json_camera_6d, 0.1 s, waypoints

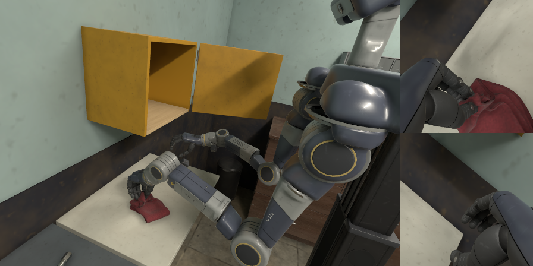R -115 89 1098, -71 65 29, -71 -66 -25, 44, tips 15 17 124, 21 76 125, 4 76 125, -13 77 121, -27 79 109. L -202 222 798, -20 88 44, 64 46 -62, 0, tips 17 -39 124, 22 -55 127, 4 -51 126, -12 -47 121, -27 -49 109. Base. Camera 1428, 14 -91 -38
{"right": {"position": [-0.115, 0.089, 1.098], "rotation": [-0.030, 0.382, -0.924, -0.708, -0.660, -0.250], "gripper": 0.044, "thumb": [0.015, 0.017, 0.124], "index": [0.021, 0.076, 0.125], "middle": [0.004, 0.076, 0.125], "ring": [-0.013, 0.077, 0.121], "little": [-0.027, 0.079, 0.109]}, "left": {"position": [-0.202, 0.222, 0.798], "rotation": [0.744, -0.162, 0.649, 0.640, 0.455, -0.620], "gripper": 0.000, "thumb": [0.017, -0.039, 0.124], "index": [0.022, -0.055, 0.127], "middle": [0.004, -0.051, 0.126], "ring": [-0.012, -0.047, 0.121], "little": [-0.027, -0.049, 0.109]}, "base": [0.000, 0.000, 0.000]}

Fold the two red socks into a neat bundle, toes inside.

{"right": {"position": [-0.116, 0.089, 1.097], "rotation": [-0.040, 0.383, -0.923, -0.716, -0.655, -0.240], "gripper": 0.044, "thumb": [0.015, 0.017, 0.124], "index": [0.021, 0.076, 0.125], "middle": [0.004, 0.076, 0.125], "ring": [-0.013, 0.077, 0.121], "little": [-0.027, 0.079, 0.109]}, "left": {"position": [-0.201, 0.231, 0.800], "rotation": [0.762, -0.148, 0.631, 0.627, 0.411, -0.661], "gripper": 0.000, "thumb": [0.021, -0.082, 0.097], "index": [0.018, -0.025, 0.112], "middle": [0.005, -0.038, 0.118], "ring": [-0.012, -0.047, 0.121], "little": [-0.027, -0.048, 0.109]}, "base": [0.000, 0.000, 0.000]}
